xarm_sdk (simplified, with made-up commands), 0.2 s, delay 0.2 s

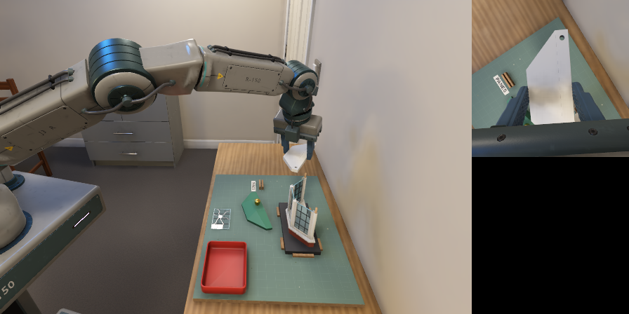R 666 425 179, 8 30 -95, 97 -25 0, 56. Camera 687 -264 554, -24 83 -51, 96 27 -1
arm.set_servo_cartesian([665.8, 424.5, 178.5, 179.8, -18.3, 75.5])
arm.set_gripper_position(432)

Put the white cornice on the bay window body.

arm.set_servo_cartesian([681.7, 348.1, 196.8, 179.6, -17.9, 92.4])
arm.set_gripper_position(355)
